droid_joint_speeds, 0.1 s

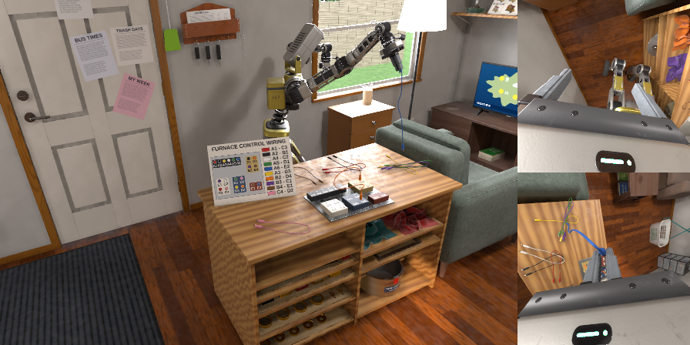R joints 118 2 52 39 -79 -104 -80, 536 -463 568, 37 -36 -86, 45 -74 51, 11. L joints -3 116 30 128 -54 93 -133, 283 288 349, 0 0 -100, 0 -100 0, 110. Torso joints 360. Base. Camera -98 -2383 990, -4 89 -45, 100 2 -5

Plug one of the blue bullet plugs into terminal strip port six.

[0.60, 0.52, -0.02, -1.48, 0.06, 0.03, 0.73, 1.00, 0.00, 0.00, 0.00, 0.00, 0.00, 0.00, 0.00, 0.00, 0.000, 0.000, 0.000, 0.00]
